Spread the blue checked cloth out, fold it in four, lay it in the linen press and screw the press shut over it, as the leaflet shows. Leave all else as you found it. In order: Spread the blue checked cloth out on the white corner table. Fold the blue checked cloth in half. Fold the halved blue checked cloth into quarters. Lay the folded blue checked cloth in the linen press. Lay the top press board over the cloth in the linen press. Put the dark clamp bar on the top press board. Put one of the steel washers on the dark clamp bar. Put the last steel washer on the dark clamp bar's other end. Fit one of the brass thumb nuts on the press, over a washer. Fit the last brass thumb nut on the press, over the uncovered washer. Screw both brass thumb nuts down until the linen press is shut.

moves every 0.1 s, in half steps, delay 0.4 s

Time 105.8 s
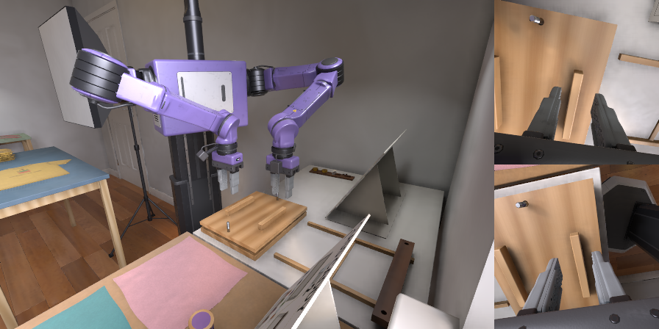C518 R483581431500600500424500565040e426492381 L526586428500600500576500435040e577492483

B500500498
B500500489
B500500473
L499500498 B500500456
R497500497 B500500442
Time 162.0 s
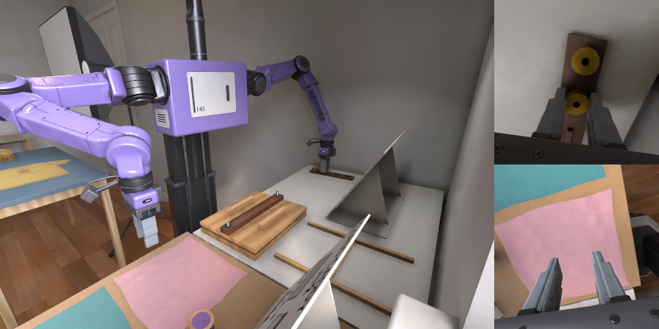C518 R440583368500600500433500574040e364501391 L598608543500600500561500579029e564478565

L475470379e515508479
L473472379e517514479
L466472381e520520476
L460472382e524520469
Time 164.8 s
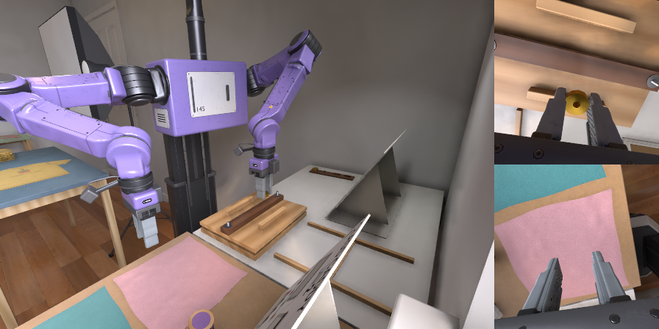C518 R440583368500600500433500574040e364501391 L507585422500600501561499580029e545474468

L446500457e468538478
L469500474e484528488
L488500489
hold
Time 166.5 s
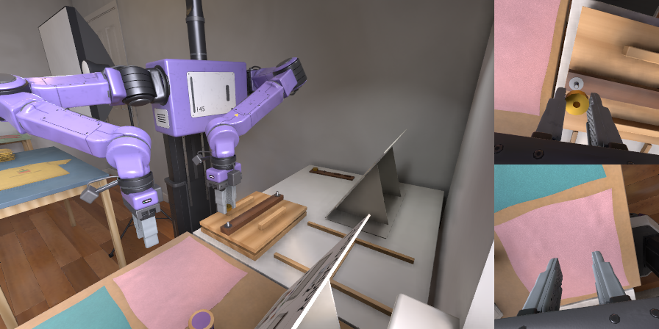C518 R440583368500600500433500574040e364501391 L483585405500600500561500580029e537496459

hold
L502502500
L500506500
L500510500
L500512500
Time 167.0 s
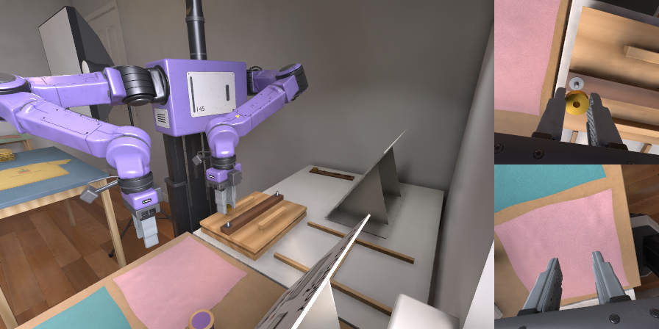C518 R440583368500600500433500574040e364501391 L483585404500600500561500580029e538497459

L502514500
L500514500
L500512500
L500512500
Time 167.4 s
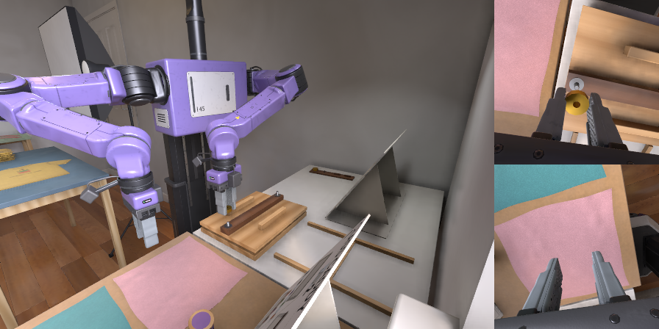C518 R440583368500600500433500574040e364501391 L483586404500600500561500579029e537498459

L500512500
L500512500
L500512500
L500512500
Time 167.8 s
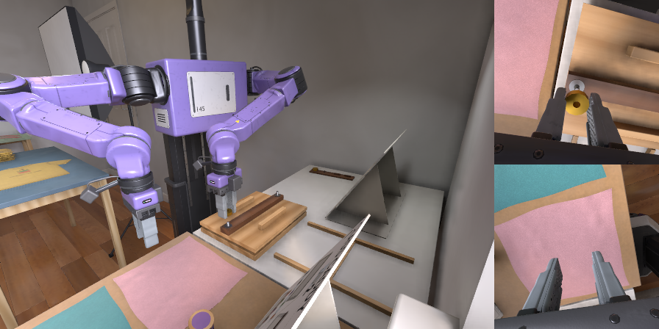C518 R440583368500600500433500574040e364501391 L483589404500600500561500580029e537499459

L500514502e498512500
L500512502e500516500
L500512500
L500512500
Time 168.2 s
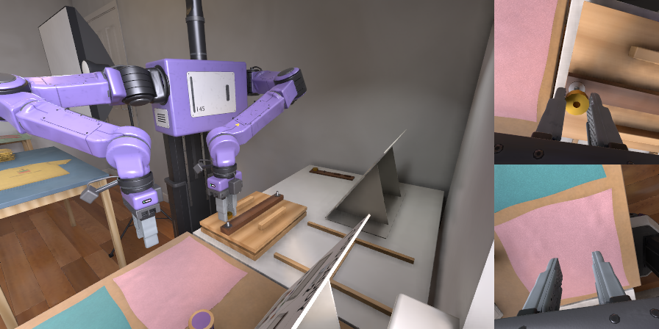C518 R440583368500600500433500574040e364501391 L483591404500600500561500580029e536501459

L500512500
L500514500
L500512500
L502512500
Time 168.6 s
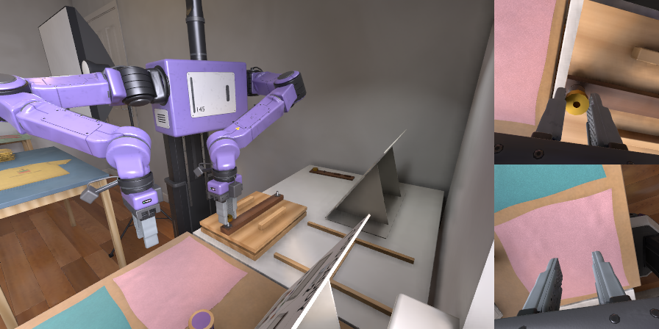C518 R440583368500600500433500574040e364501391 L483594404500600500561500580029e536503459

L502512500
hold
hold
L500500500
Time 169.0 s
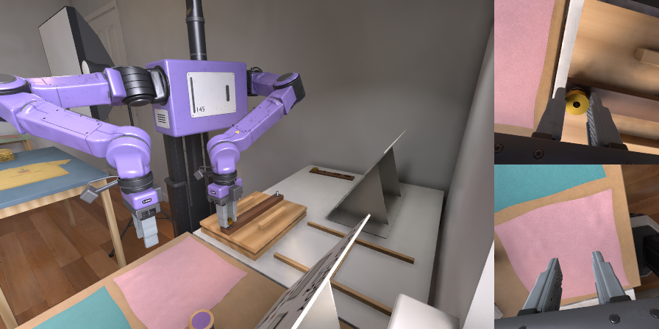C518 R440583368500600500433500574040e364501391 L483596404500600500561500580029e535504459

hold
hold
hold
hold
hold
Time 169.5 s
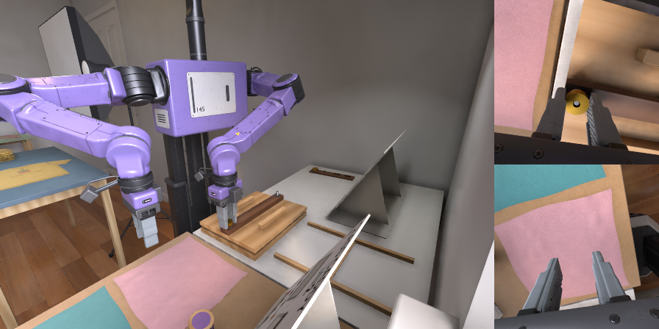C518 R440583368500600500433500574040e364501391 L483597404500600500561500579029e535505459

L500500500500500500517
hold
hold
hold
L502492500
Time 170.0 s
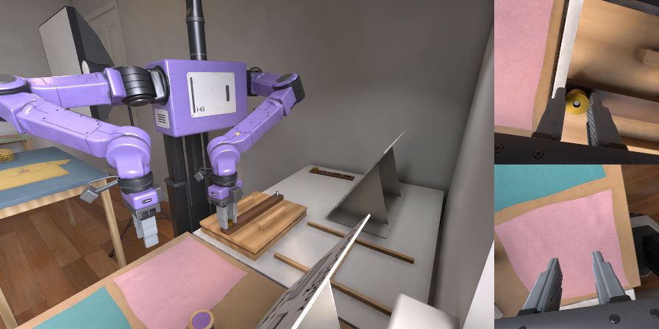C518 R440583368500600500433500574040e364501391 L483597404500600500561500580043e535505459

L503470503
L515456516
L542462542498498500500e554456523
L565478573e580462545
L582492591e589470558
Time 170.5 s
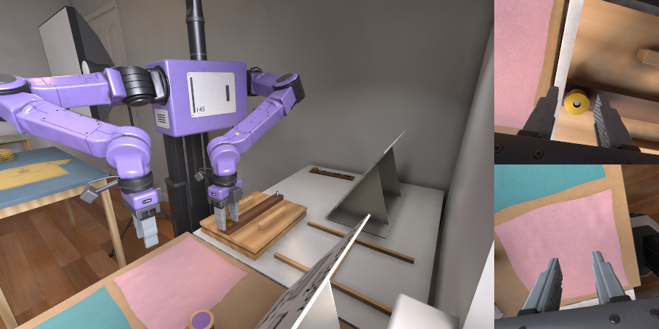C518 R440583368500600500433500574040e364501391 L483596404500600500561500580046e536503459

L589498596502500500500e586472565
L589500596e583474575
L589502596e578476582
L586500598e572480588
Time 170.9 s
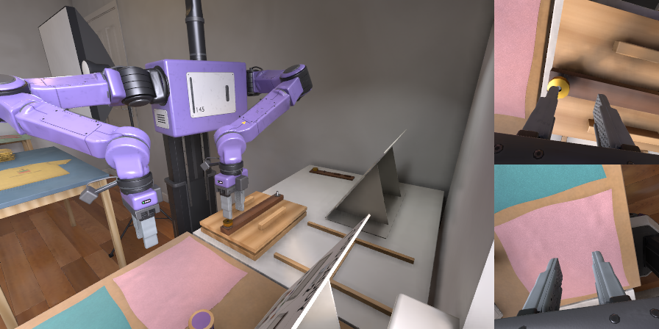C518 R440583368500600500433500574040e364501391 L491590413500600499560501580046e549496466

L588500598e566482595
L590500599e564484607
L590502599e556486613
L590502599e546492621
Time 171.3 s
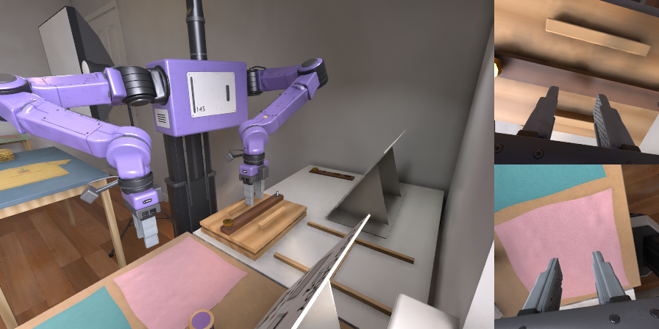C518 R440583368500600500433500574040e363502391 L508590431500600499560501580046e564491481

L588504598e538494630
L589506596e526502635
L589508596e515506641
L589510596e502514650
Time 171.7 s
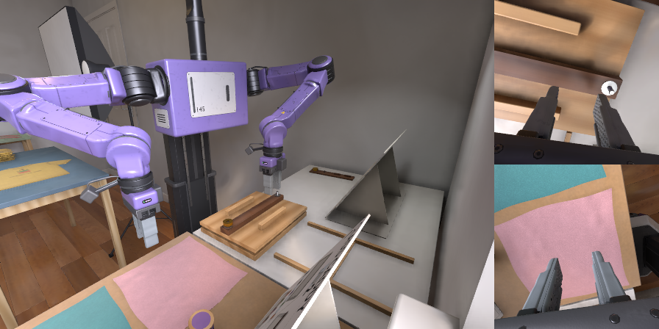C518 R440583368500600500433500574040e364501391 L525590449500600499560501580046e575488502

L590512599e487520655
L588514600e470532655
L585514602e451542657
L581516603
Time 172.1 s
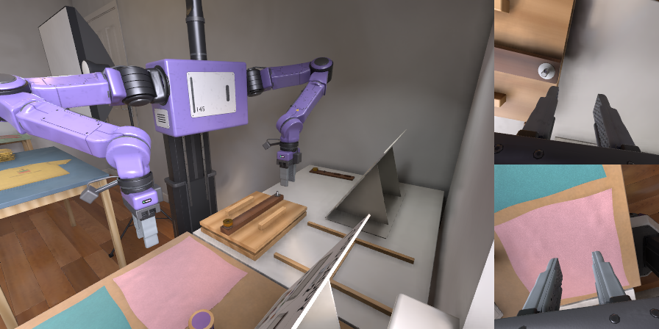C518 R440583368500600500433500574040e364501391 L541591466500600499560501580046e578489529

L576516606
L573516609
L568516614e376580617
L563518617
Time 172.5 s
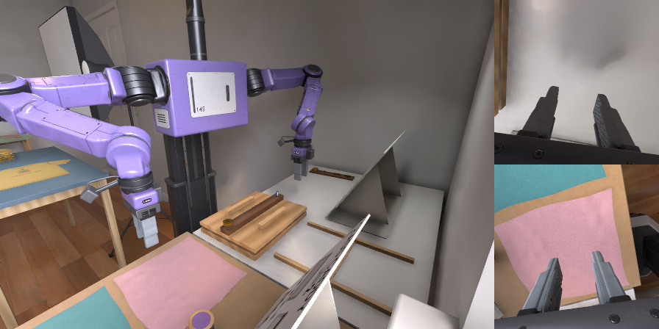C518 R440583368500600500433500574040e364501391 L557593485499600499560501580046e570497559

L560518621
L556516624
L551516625e406522542
L546516628
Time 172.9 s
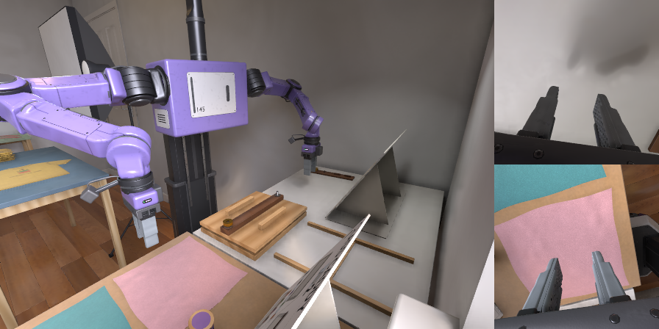C518 R440583368500600500433500574040e364501391 L570595504499600499560501580046e549511583

L543516625
L538514618e443508516
L532510600
L523508571
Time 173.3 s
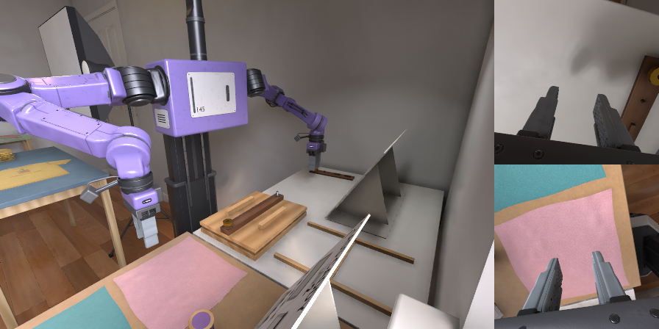C518 R440583368500600500433500574040e364502391 L580598526500600499560501580046e531516591

L512504544
L506502520
hold
hold
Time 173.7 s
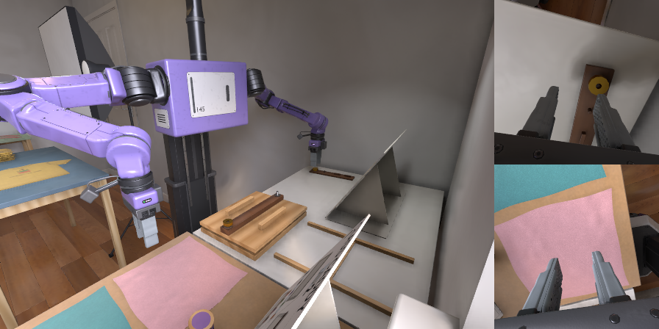C518 R440583368500600500433500574040e364501391 L587600546500600499560501580046e523517593

L500516500
L500532500
L501542502e508516494
L501540502
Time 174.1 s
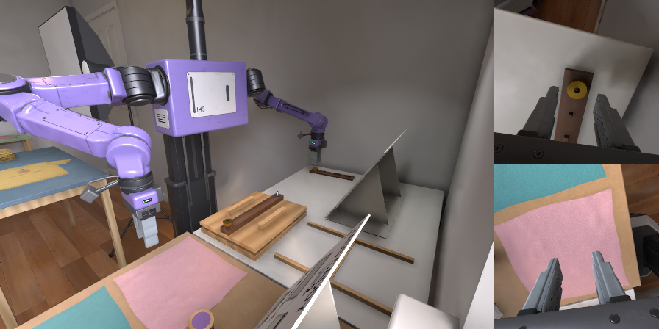C518 R440583368500600500433500574040e364501391 L588601550500600500560500580046e522517593

L500532500
L500522500
hold
L500504500
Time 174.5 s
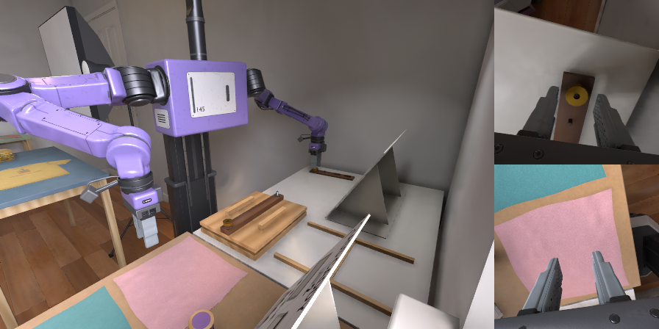C518 R440583368500600500433500574040e364501391 L588608551500600500560500580046e524519592

hold
hold
R500500500500500500506 L500500500500500500460
L500500500500500500460
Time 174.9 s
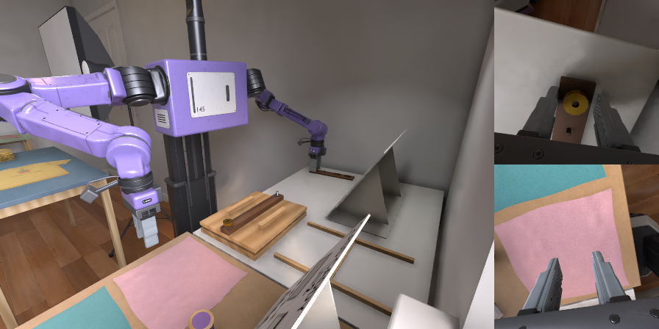C518 R440583368500600500433500574040e364501391 L588610550500600500560500580046e525520592

L500500500500500500460
hold
R505500505500490500500 L500488500
R514500511500474500500 L499468498
R526502522500454500500 L490456481e486490507
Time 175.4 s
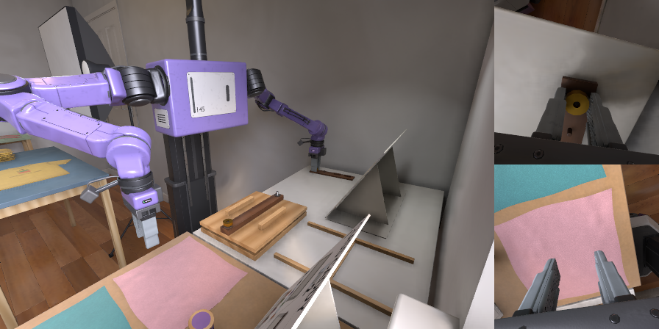C518 R440583368500600500433500574046e364501391 L588610550500600500560500580029e525520592

R536502531500436500500 L473456455
R543502537500424500500 L458464425
R546502539500418500500 L448470404e521488499
R548504540500416500500 L442476394e532494493
R548504540500416500500 L441476392e546492488
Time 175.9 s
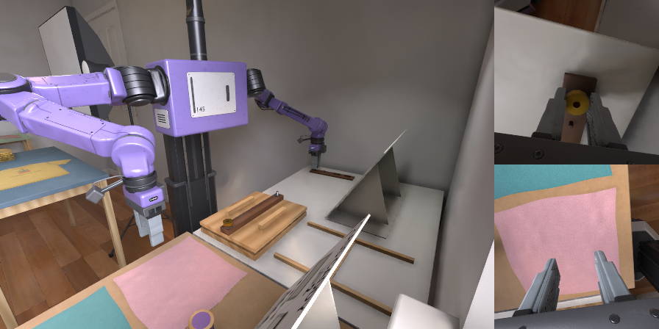C518 R443583371500600500420500560046e367500388 L587605549500600500560500580029e523518593

R548504540500416498500 L439478391e557492482
R548504540500418498500 L441478392
R546506539500418500500 L441478392
R548506540500418500500 L441476390
